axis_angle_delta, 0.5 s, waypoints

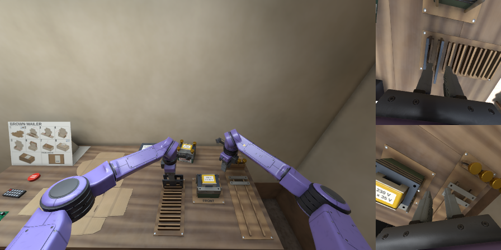R 566 -300 968, 1 0 -100, 52 -85 0, 28. L 565 0 959, 0 0 -100, -99 17 -1, 26. Base. Camera 138 -15 1566, 82 -13 -56, -16 -99 0

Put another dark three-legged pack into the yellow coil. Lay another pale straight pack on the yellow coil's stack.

right position: -4.0 -9.1 -3.9; rotation: 0.00 0.01 1.00 39.3
left position: 0.0 0.0 0.0
base: 0.0 0.0 0.0
